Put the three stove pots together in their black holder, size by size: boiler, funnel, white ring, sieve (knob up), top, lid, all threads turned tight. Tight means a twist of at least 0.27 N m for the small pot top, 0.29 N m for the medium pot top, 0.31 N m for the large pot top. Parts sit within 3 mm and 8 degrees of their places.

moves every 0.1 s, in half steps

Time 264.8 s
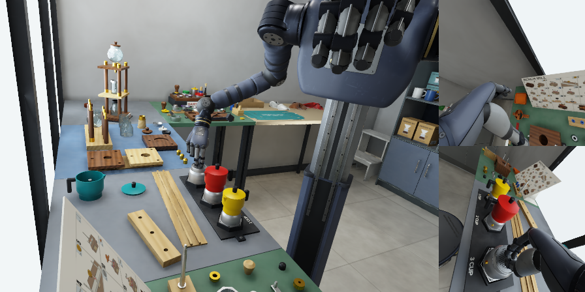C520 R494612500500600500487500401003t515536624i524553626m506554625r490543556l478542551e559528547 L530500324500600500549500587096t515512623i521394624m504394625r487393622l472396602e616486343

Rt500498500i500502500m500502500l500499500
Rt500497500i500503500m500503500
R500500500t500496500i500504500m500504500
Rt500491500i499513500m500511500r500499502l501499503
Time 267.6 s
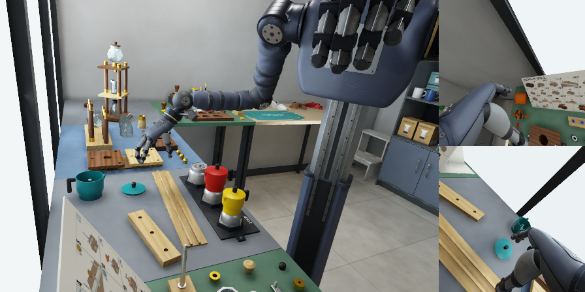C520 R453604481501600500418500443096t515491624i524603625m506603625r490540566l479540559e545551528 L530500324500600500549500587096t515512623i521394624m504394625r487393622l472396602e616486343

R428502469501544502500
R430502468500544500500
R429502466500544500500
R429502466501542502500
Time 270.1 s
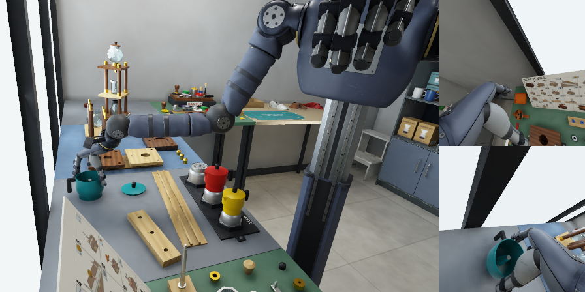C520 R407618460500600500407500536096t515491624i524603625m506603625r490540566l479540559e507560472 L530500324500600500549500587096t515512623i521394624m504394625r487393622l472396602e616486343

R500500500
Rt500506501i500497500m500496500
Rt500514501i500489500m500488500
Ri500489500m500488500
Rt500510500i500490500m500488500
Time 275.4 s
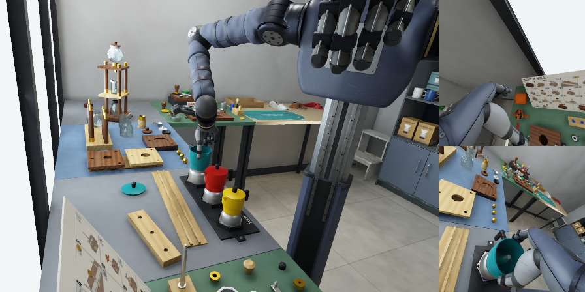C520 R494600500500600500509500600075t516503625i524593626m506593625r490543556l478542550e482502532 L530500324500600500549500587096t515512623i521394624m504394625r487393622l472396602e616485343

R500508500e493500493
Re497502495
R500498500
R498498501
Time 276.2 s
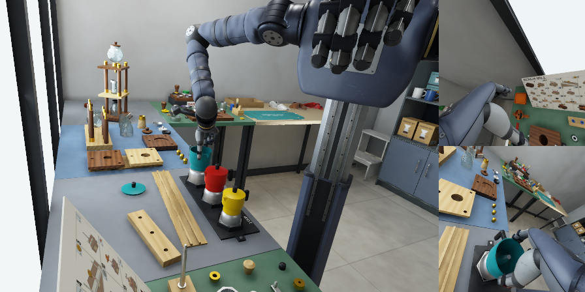C520 R494601500500600500509500600075t515503625i524593626m506593625r490543556l478542550e480502530 L530500324500600500549500587096t515512623i521394624m504394625r487393622l472396602e616486343

R500500500500510500500
R498500501500548500500
R498500501500586500500
R500500500500602500500e551516547
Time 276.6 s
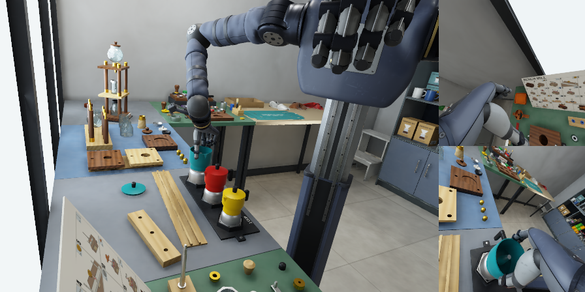C520 R494601500500600501532499595075t514503625i524593626m506593625r490543556l478542550e482501533 L530500324500600500549500587096t515512623i521394624m504394625r487393622l472396602e616486343

R500500500498606501500e605560574
R501500502498606501500e630582572
R501500502498606501500e623574550
R500500500500606500500e617566530
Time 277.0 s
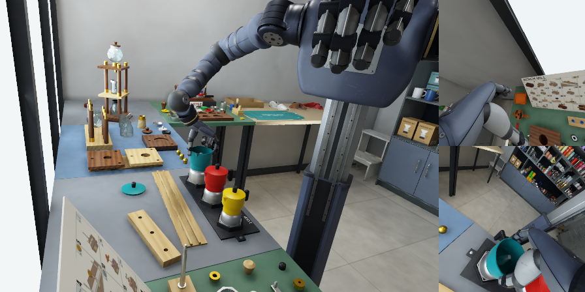C520 R494601500500600500594500534075t514503625i524593626m506593625r490543556l478542550e506515546 L530500324500600500549500587096t515512623i521394624m504394625r487393622l472396602e616486343

R502500499500604500500
R502500499501604502500t504541494m499477497e615552510
R501500502501604502500e620554499
R503500501499604503500e619552487
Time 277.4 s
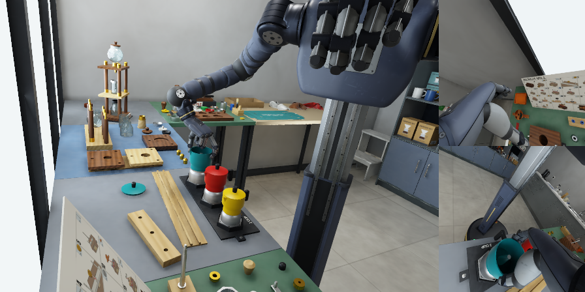C520 R494601500501600500590499457075t514503625i524593626m506593625r490543556l478542550e530527548 L530500324500600500549500587096t515512623i521394624m504394625r487393622l472396602e616486343

R503500501501604502500e624552472
R502500499500604500500
R502500499501604502500
R502500499501604502500
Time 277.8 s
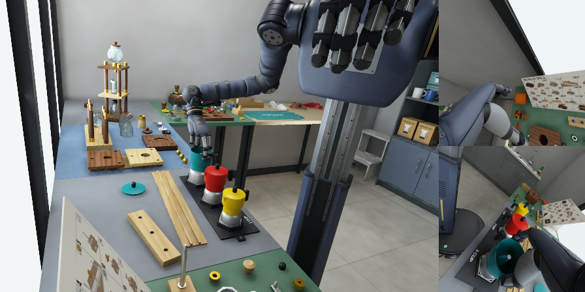C520 R494601500501600500532500405075t514503625i524593626m506593625r490543556l478542550e556536542 L530500324500600500549500587096t515512623i521394624m504394625r487393622l472396602e616485343

R502500499501594502500e604520450
R500498500501556502500
R500498500501518502500
hold
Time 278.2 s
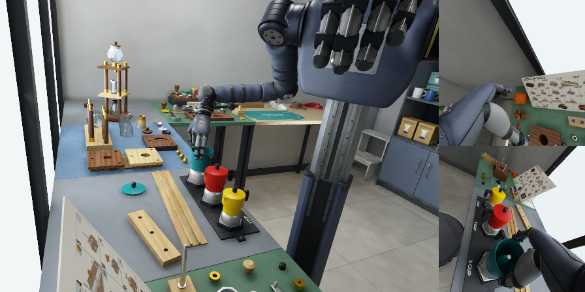C520 R495601500500600500488500401075t515503625i524593626m506593625r490543556l478542550e570538535 L530500324500600500549500587096t515512623i521394624m504394625r487393622l472396602e616486343

R497500499
hold
hold
Rt503539494m499479497
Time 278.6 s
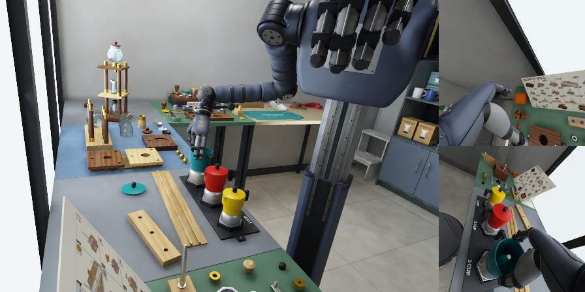C520 R494601500500600500488500401075t515503625i524593626m506593625r490543556l478542550e569538535 L530500324500600500549500587096t515512623i521394624m504394625r487393622l472396602e616486343

R502500499t501519500i499490501m500490500
Rt500499500i500501500m501500500
Rt500499500i500502500m500502500
Rt500498500i500503500m500503500
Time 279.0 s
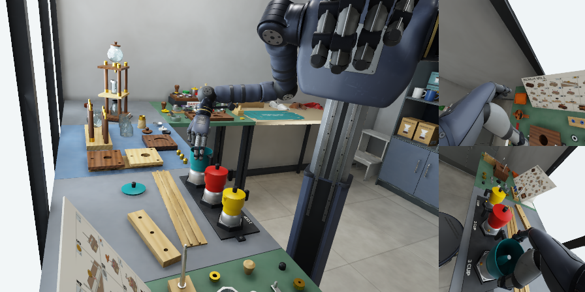C520 R494601500500600500488500401080t515500625i523595626m506595625r490543556l478542550e569538535 L530500324500600500549500587096t515512623i521394624m504394625r487393622l472396602e616486343

Rt500498500i500504500m500504500
Rt500492500i500507500m500507500r500498502l500498502
Ri500504500m500505500r500499504l500499503
Ri500502500r500498507l501498506
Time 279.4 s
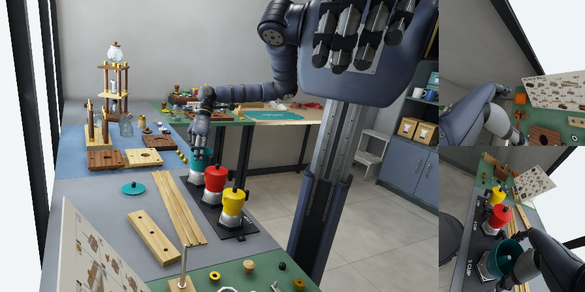C520 R494601500500600500488500401094t515492624i523601626m506601625r490542558l478541553e570538535 L530500324500600500549500587096t515512623i521394624m504394625r487393622l472396602e616486343

Rl500500504
Rr500500504l500499502
Rr500500502l500500502
Rr500500502
R500484500r500500502
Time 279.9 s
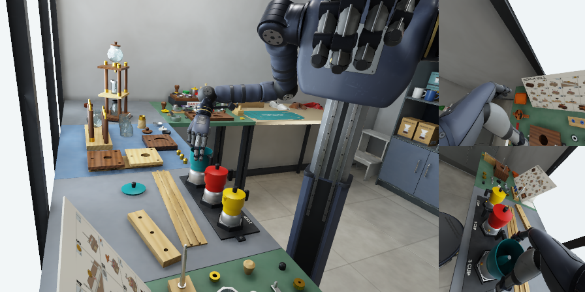C520 R494601500500600500488500401094t515492624i523601626m506601625r490541564l478540557e570538535 L530500324500600500549500587096t515512623i521394624m504394625r487393622l472396602e616486343

R498458501r500500502l500500502
R498458501500474500500r500499501
R500480500500430500500r500499501
R500498500499402498500l501499501e398486542
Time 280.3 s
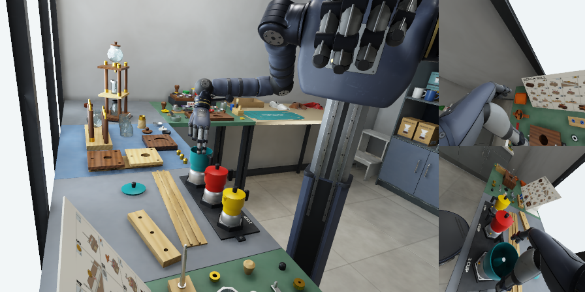C520 R494594500499600500512500401094t515492624i523601626m506601625r490540566l478540559e563534541 L531500324500600500549500587096t515512623i521394624m504394625r487393622l472396602e616486343

R497502499499396498500e397504519
R496500498500396500500
R499498498500394500500
R503498501502394499500
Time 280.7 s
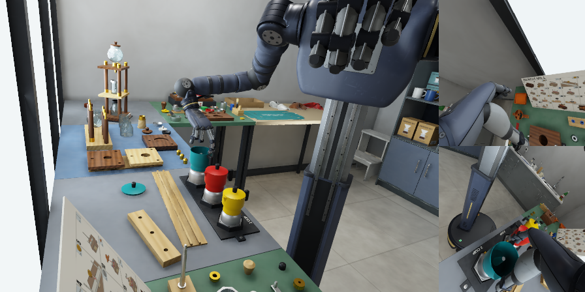C520 R494595500500600500579500439094t515492624i523601626m506601625r490540566l479539560e540532546 L530500324500600500549500587096t515512623i521394624m504394625r487393622l472396602e616486343

R503500501502396499500
R500500500500396500500
R498500501500396500500
R499500498500396500500
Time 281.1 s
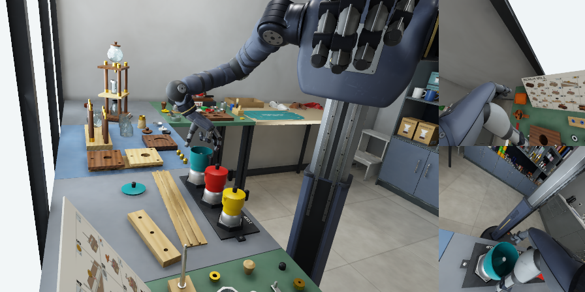C520 R494595500499600500599500514094t515492624i523601626m506601625r490540566l479539560e520525547 L530500324500600500549500587096t515512623i521394624m504394625r487393622l472396602e616486343

R501498497500396500500
R502498499500396500500
R500500500502396499500
R500508500502398499500e417446474
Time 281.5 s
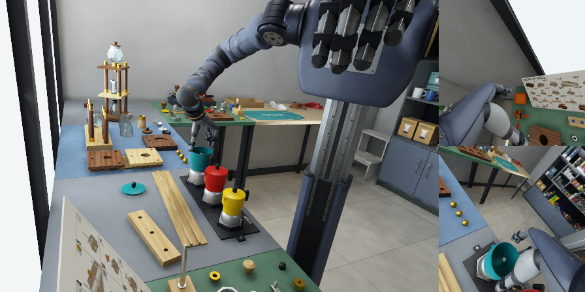C520 R494595500499600500559500581094t515492624i523601626m506601625r490540566l479539560e503515544 L530500324500600500549500587096t515512623i521394624m504394625r487393622l472396602e616486343

R499518498499398498500e397430454
R501526497499424498500e400440442
R502528499500466500500e439474452
R500522500500494500500e474496476
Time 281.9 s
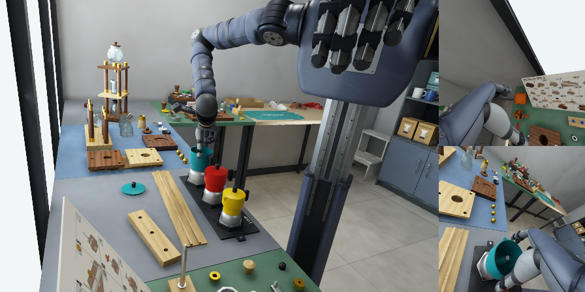C520 R494600500500600500508500600094t515492624i523601626m506601625r490540566l479539560e484504534 L530500324500600500549500587096t515512623i521394624m504394625r487393622l472396602e616485343

R501510502
hold
hold
Rt500501500i500501500m500499500
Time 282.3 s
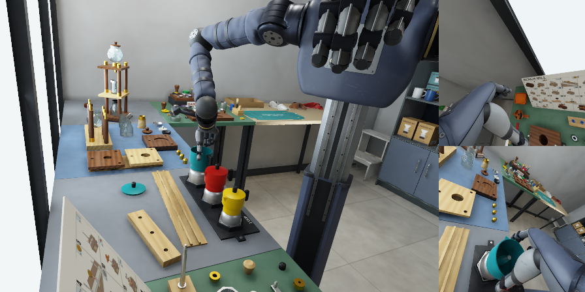C520 R494601500500600500509500600094t515492624i523601626m506601625r490540566l479539560e483504533 L530500324500600500549500587096t515512623i521394624m504394625r487393622l472396602e616486343

R502500499t500509500i500492500m500491500e495496496
R503500501t500512500i500490500m500488500e488488493
Rt500511500i500490499m500488500
R501500502500508500500t500507500i500505499m500501500
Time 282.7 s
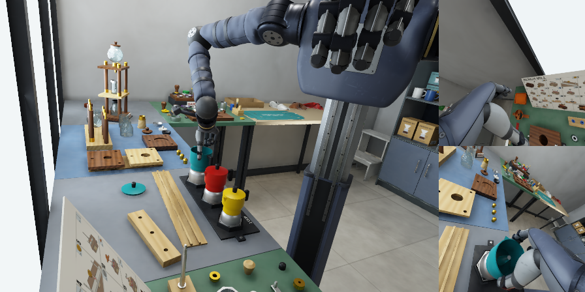C520 R494601500500600500509500600078t515500624i523593626m506593625r490540566l479539560e482503532 L530500324500600500549500587096t515512623i521394624m504394625r487393622l472396602e616486343

R501500502500544500500t500514501i500497501m500494500r500500499l500500499
R500500500500582500500t502530499i499488501m500486498r500500497l500500497e534510533
R500500500500602500500t504541495i499479501m500477497l501500497
R501500502500606500500r500500497e577536554
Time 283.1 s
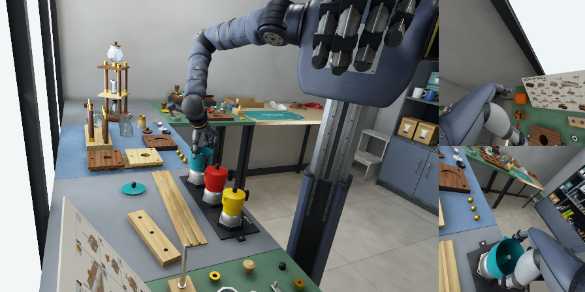C520 R494601500500600500557500582075t514503625i524593626m506594625r490540564l479539557e489505538 L530501324500600500549500587096t515512623i521394624m504394625r487393622l472396602e616486343

R499498503500606500500t505542494i499480500m499476497r500500497l501501497e607562556
R499500503500606500500e612564545
R501500502500604500500r500500497e609560530
R502500499500604500500t505542493r500500497l500500498e612558519
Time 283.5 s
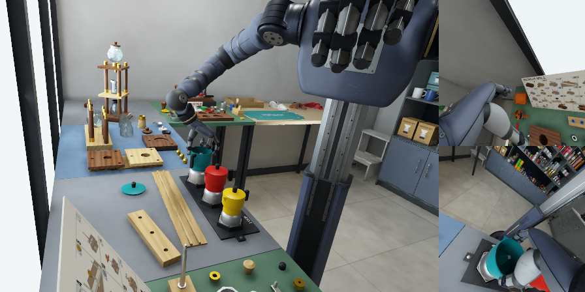C520 R494601500500600500599500516075t514503625i524592626m506593625r490540561l479540555e511518547 L530500324500600500549500587096t515512623i521394624m504394625r487393622l472396602e616485343

R502500499500604500500e610554510
R501500502500604500500r500501497l500500498e619556497
R501500502500604500500
R502500499501604502500e621552472
